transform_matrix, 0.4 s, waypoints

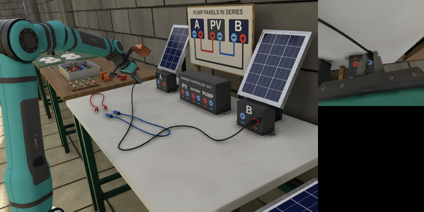R 666 445 75, 56 13 -82, -23 97 0, 14. Camera 116 -856 459, 42 84 -35, 87 -48 -10
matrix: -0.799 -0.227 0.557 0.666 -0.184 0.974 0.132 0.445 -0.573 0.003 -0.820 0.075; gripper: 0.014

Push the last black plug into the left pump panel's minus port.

matrix: -0.817 -0.006 0.576 0.710 -0.004 1.000 0.005 0.448 -0.576 0.002 -0.817 0.057; gripper: 0.000
